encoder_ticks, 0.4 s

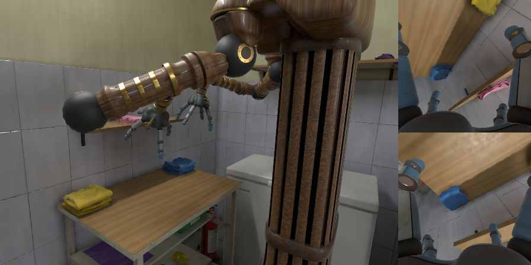R joints 62 77 -86 131 71 -94 52, 582 -230 404, 23 6 -97, 94 24 23, 195, tips 0 -110 179, 146 0 157, 0 110 179, -144 0 160. L joints 58 69 -99 141 34 -85 -26, 595 120 374, 60 -18 -78, 29 96 0, 195, tips 0 110 179, 145 0 159, 0 -110 179, -146 0 157. Torso joints 524. Base. Camera -251 897 592, 56 -81 -17, -82 -58 3
2752,2921,1071,3539,2861,984,2640,195,0,-110,179,146,0,157,0,110,179,-144,0,160,2708,2828,920,3656,2440,1085,1754,195,0,110,179,145,0,159,0,-110,179,-146,0,157,524,0,0,2048

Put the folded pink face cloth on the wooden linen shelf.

2812,2884,1001,3565,2787,1017,2630,195,0,-110,179,146,0,158,0,110,179,-146,0,157,2712,2822,909,3663,2417,1076,1768,195,0,110,179,146,0,158,0,-110,179,-146,0,157,523,0,0,2048
